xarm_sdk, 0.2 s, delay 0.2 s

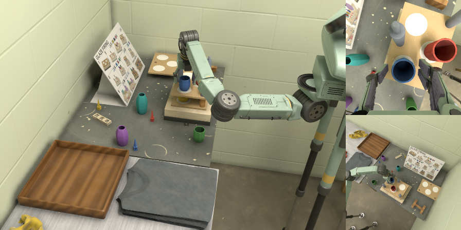R 758 -194 186, 7 -23 -97, -95 -30 0, 73. Base. Camera 550 1412 1158, 13 -80 -59, -98 -18 3
arm.set_servo_cartesian([758.4, -193.5, 186.3, 179.8, -14.0, -72.6])
arm.set_gripper_position(519)
base.move(0.0, 0.0, 0.0)

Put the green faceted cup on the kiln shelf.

arm.set_servo_cartesian([753.6, -169.5, 234.3, 179.8, -14.0, -72.7])
base.move(0.2, 0.0, 0.0)
